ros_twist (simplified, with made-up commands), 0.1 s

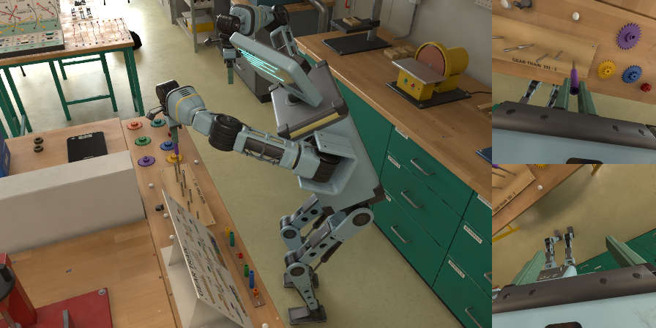R 355 -246 362, 0 0 -100, 0 -100 0, 110. L 583 -40 194, 0 0 -100, 32 -95 0, 15. Base. Camera 357 1337 1131, -3 -79 -62, -100 5 -1

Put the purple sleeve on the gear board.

right_twist: {linear: {x: 0.000, y: 0.000, z: 0.000}, angular: {x: 0.00, y: 0.00, z: 0.00}}
right_gripper: {position: 0.110}
left_twist: {linear: {x: -0.003, y: 0.000, z: -0.062}, angular: {x: -0.04, y: 0.00, z: 0.00}}
left_gripper: {position: 0.007}
cmd_vel: {linear: {x: 0.000, y: 0.000}, angular: {z: 0.00}}
